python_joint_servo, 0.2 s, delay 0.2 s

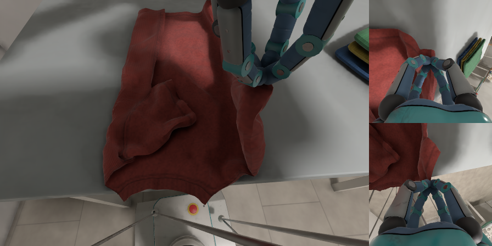R joints 98 27 -93 124 -80 82 74, 246 -93 133, -10 -29 -95, -77 -58 26, 0, tips 0 -8 123, 6 0 124, 0 5 124, -6 0 122. L joints 71 6 -61 49 -89 55 -7, 526 -130 80, 1 -64 -77, 63 -60 50, 1, tips 0 7 124, 8 0 123, 0 -7 123, -8 0 124. Torso joints 460. Base. Head -8 60. Camera 143 -9 236, 49 -7 -87, -14 -99 0
right.servo_j([1.718, 0.469, -1.627, 2.156, -1.396, 1.429, 1.288])
right.gripper.move(0.000)
right.move_thumb(0.000, -0.008, 0.123)
right.move_index(0.006, 0.000, 0.124)
right.move_middle(0.000, 0.005, 0.124)
right.move_ring(-0.006, 0.000, 0.122)
left.servo_j([1.242, 0.098, -1.072, 0.853, -1.550, 0.965, -0.129])
left.gripper.move(0.001)
left.move_thumb(0.000, 0.007, 0.124)
left.move_index(0.008, 0.000, 0.123)
left.move_middle(0.000, -0.007, 0.123)
left.move_ring(-0.008, 0.000, 0.124)
torso.move(0.460)
base.move(0.000, 0.000, 0.000)
head.move(-0.138, 1.048)

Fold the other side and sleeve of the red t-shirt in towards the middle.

right.servo_j([1.713, 0.354, -1.627, 1.997, -1.336, 1.458, 1.319])
right.move_thumb(0.000, 0.019, 0.101)
right.move_index(-0.031, 0.000, 0.086)
right.move_middle(0.000, -0.034, 0.085)
right.move_ring(0.028, 0.000, 0.089)
left.servo_j([1.157, 0.171, -1.039, 0.951, -1.535, 0.902, -0.185])
left.gripper.move(0.000)
left.move_thumb(0.000, -0.023, 0.100)
left.move_index(-0.028, 0.000, 0.089)
left.move_middle(0.000, 0.029, 0.089)
left.move_ring(0.031, 0.000, 0.087)
base.move(0.001, 0.000, -0.002)
head.move(-0.137, 1.046)
